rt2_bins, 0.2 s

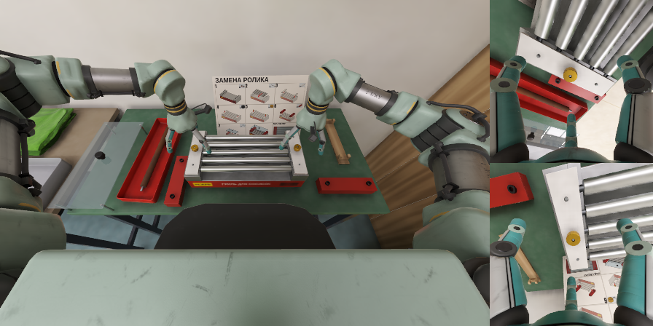R 499 -214 182, 0 -1 -100, 64 76 0, 142, tips 0 -81 147, 70 40 147, -70 41 147. L 495 201 183, 0 0 -100, -52 -85 0, 142, tips 0 82 147, 70 -41 147, -70 -41 147. Base. Head 0 57. Camera 97 0 658, 54 0 -84, 0 -100 0

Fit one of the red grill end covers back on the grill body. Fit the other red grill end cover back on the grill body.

0 127 128 129 128 128 132 4 128 133 129 124 126 128 132 125 128 127 129 129 128 128 128 2 128 124 128 125 130 128 132 130 128 128 128 128 128 128
